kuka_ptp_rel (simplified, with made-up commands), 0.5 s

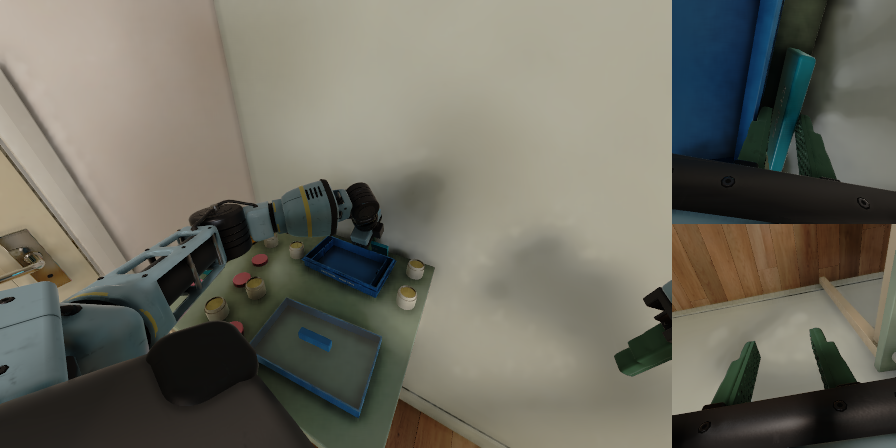R joints 126 33 -76 103 95 -102 57, 496 -128 542, 14 4 -99, -24 97 0, 50. L joints 103 46 -75 79 61 -73 -44, 680 352 373, 45 9 -89, 87 18 46, 24. Torso joints 404. Base. Head 41 32. Camera 182 59 799, 64 56 -53, 66 -75 0

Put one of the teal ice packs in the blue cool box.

L: PTP_REL {A1 0.76, A2 -1.68, A3 0.23, A4 -3.67, A5 2.63, A6 -2.09, A7 -2.79}
